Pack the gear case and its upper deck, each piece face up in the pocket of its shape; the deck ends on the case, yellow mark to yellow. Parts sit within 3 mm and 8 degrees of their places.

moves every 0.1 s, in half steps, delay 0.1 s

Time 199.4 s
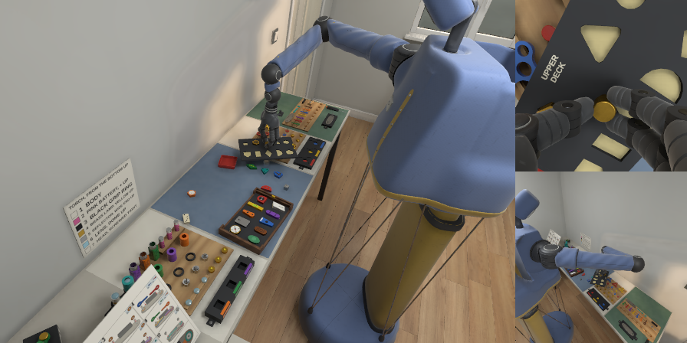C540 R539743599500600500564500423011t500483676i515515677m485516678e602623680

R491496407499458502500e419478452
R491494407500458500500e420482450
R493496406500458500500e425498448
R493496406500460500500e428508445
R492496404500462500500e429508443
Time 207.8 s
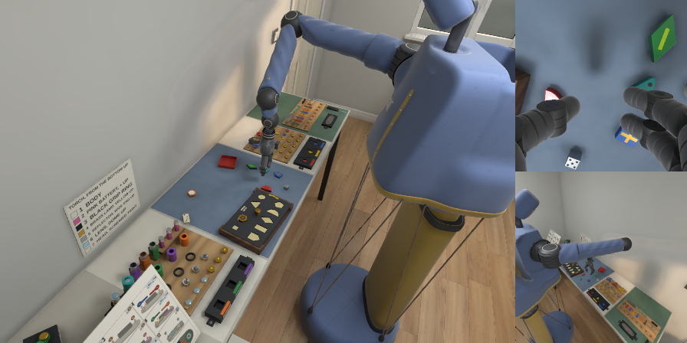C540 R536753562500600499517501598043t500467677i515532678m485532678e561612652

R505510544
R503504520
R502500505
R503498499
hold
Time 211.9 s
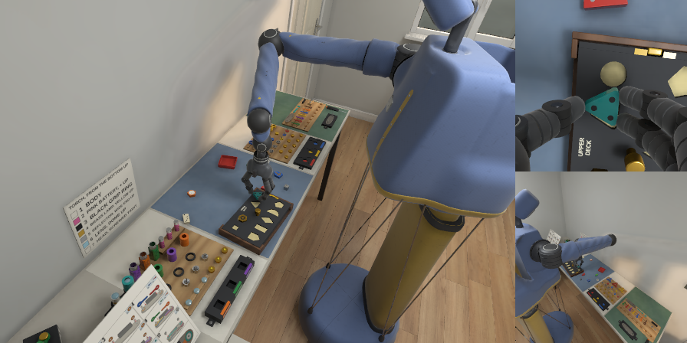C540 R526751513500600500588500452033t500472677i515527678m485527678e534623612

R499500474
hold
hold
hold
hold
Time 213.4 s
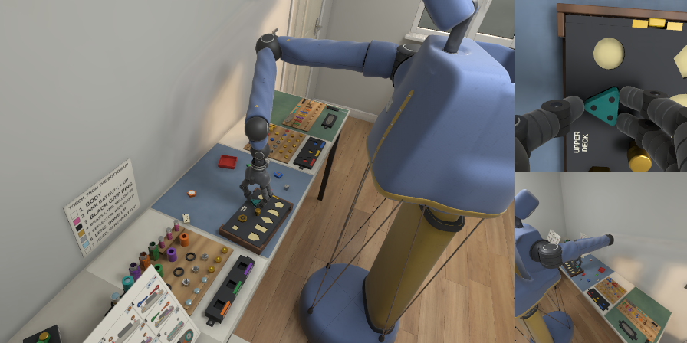C540 R525756508500600500586500450034t500470677i515527678m485527678e532625606

Rt500496500i500505500m500505500
Rt500496500
Ri500504500m500504500
Rt500498499i500503500m500503500
Rt500499500
Rt500501500
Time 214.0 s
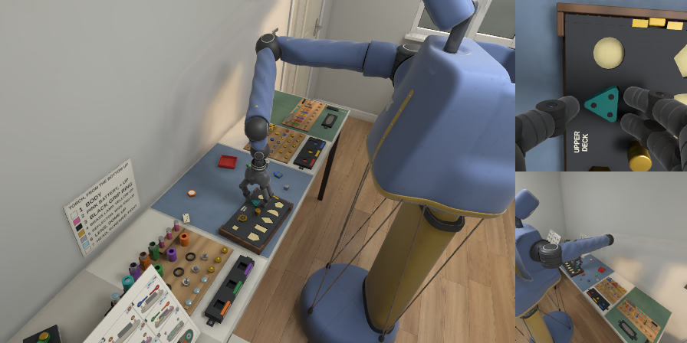C540 R525756508500600500586500450044t500466677i515533678m485533678e532626606

Rt500501500
hold
R503496499t500503500i500497500m500497500
R502478501i500498500m500498500
R502460507500502500500t500505499i500496499m500496499
R500464542500510500500t500505499i500496499m500496499
R498478584502520501500t500501500i500499500m500499500e534478582
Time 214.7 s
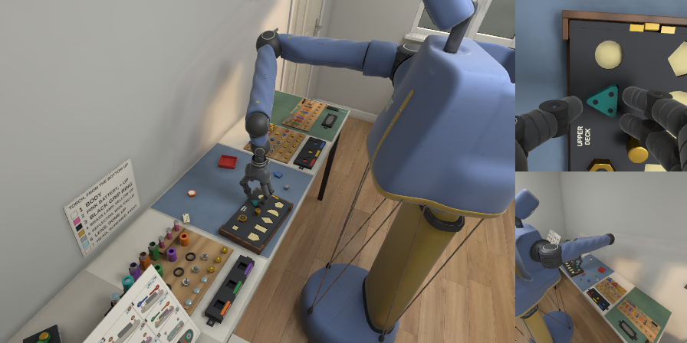C540 R525751510500600499586500448038t500470676i515530678m485530678e532623607

R498488607500534500500t500498501i500500501m500500501e548486598
R497492609500544500500e555494602
R497496605500552500500e558502595
R498498601500554500500e560500589
R497500599500554500500e563504586
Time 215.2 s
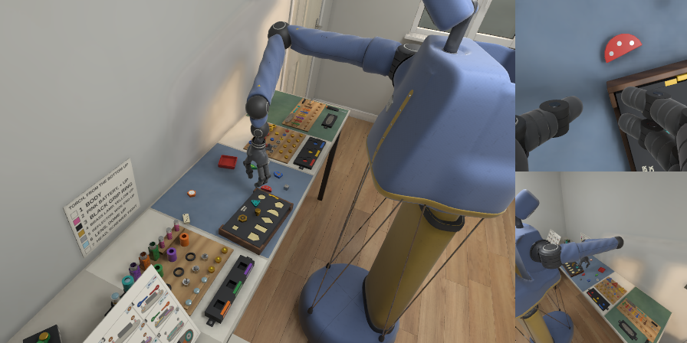C540 R524749541500600499556500417038t500469677i515530678m485530678e548619636

R497504599500554500500e565510580
R497510603503552499500e564508576
R497516605502548501500e567510573
R497522603500538500500e571516570
R498524595500528500500e565512561
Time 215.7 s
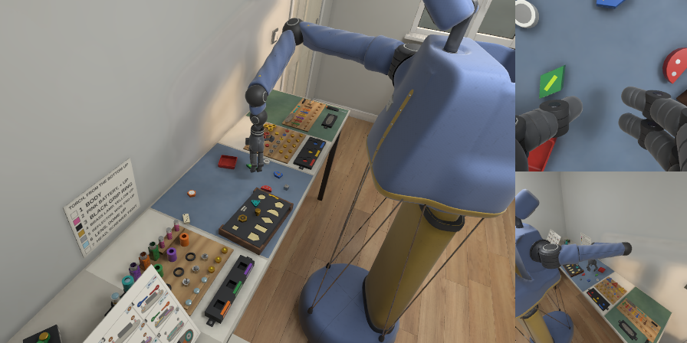C540 R523752566500600500517500402038t500469677i515530678m485530678e563621653

R499518574
R500510549502504501500
R500504523
hold
hold
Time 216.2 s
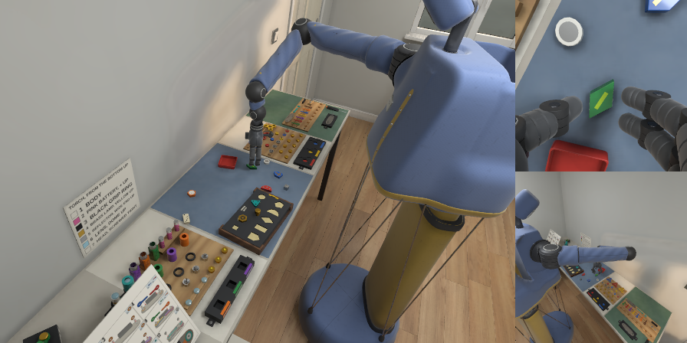C540 R523756581500600500508500400038t500469677i515530678m485530678e574623663

hold
R503510499
R503522497
R503526497
R501524496
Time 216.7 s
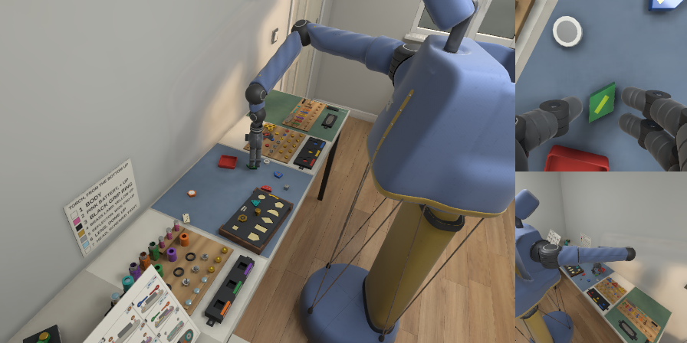C540 R523760581500600500508500400038t500469677i515530678m485530678e573625662

R501520496
R503514497t500505500i500495500m500495500
R503510499m500494500
R501506498t500506500i500495500
R501502498t500506500i500495500m500494500
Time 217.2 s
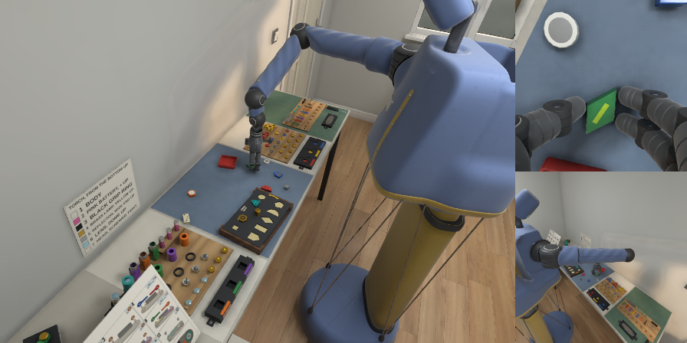C540 R523765581500600500508500400029t500474677i515526678m485525678e573628662

R501500498t500502500i500495500m500494500
Ri500499499m500498499
Rt500504498i500497498m500497498
Rt500507497m500497498
Rt500506498i500496499m500496499
R501496496
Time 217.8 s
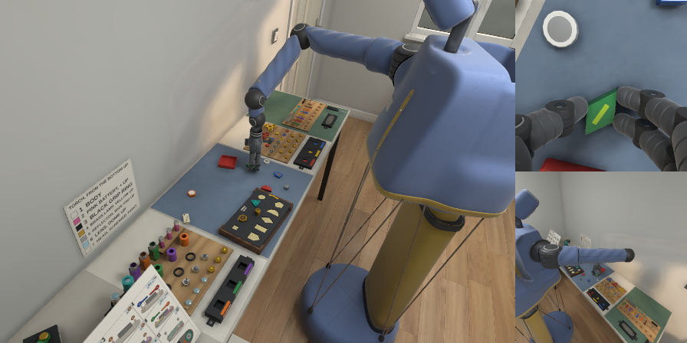C540 R523765581500600500508500400026t500475677i515524678m485524678e573628662

R504484489e496488499
R508468473
R514460437
R520462403500502500500
R521464382e437498439
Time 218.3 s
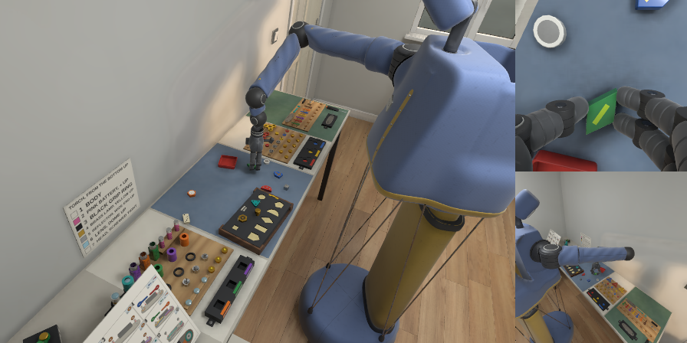C540 R524760575500600500508500400026t500475676i515524678m485524678e570626659

R523466375500504500500e429494426
R525466371501504498500
R527470370501504498500
R527474372500506500500
R527478372500506500500e435504403
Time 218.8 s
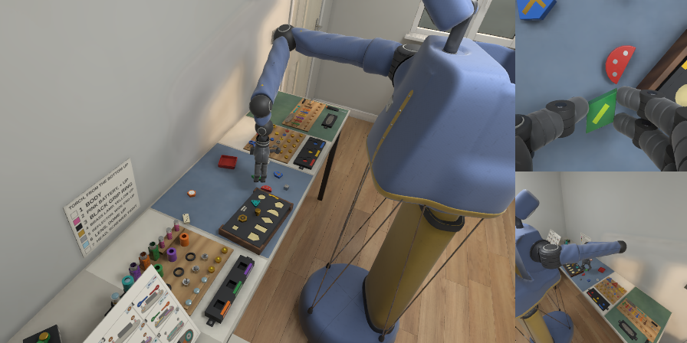C540 R530751538500600501504501400026t500476676i515524678m485524678e546626633

R527478370498504499500e438502393
R525476369498504499500e443502391
R527478372500504500500
R525480371500504500500e452500383
R525494377e454466373
